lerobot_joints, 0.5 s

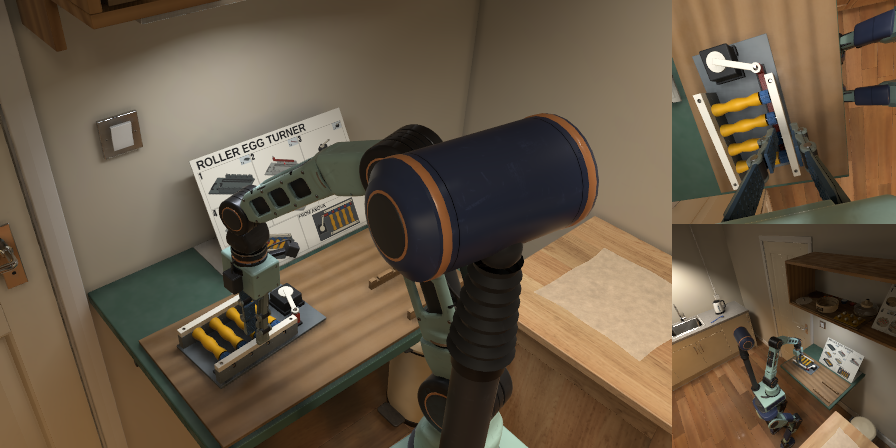R joints -12 17 4 112 -3 51 101, 449 115 97, 1 -1 -100, -99 -13 -1, 24. Torso joints 299. Camera -390 561 1030, 64 -49 -59, -60 -80 1
{"j1.pos": -12.0, "j2.pos": 17.0, "j3.pos": 4.4, "j4.pos": 111.6, "j5.pos": -2.6, "j6.pos": 51.2, "j7.pos": 100.6, "grip.pos": 17, "t1.pos": 299.0}

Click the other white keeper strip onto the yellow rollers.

{"j1.pos": -15.9, "j2.pos": 2.7, "j3.pos": 0.3, "j4.pos": 119.2, "j5.pos": -1.6, "j6.pos": 48.6, "j7.pos": 100.0, "grip.pos": 43, "t1.pos": 299.9}
